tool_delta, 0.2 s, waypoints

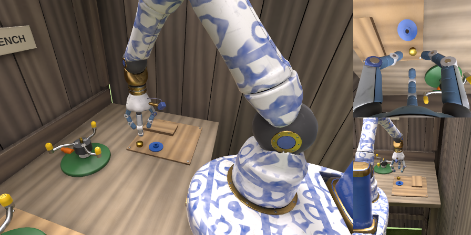R -122 408 588, 1 100 2, -79 2 -62, 46, tips 0 -31 147, 27 15 147, -26 15 147. Base. Camera 506, 2 52 85, 100 -3 0

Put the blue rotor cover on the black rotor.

R530471515500501499499t500500500i500500500m500500500 B500500500
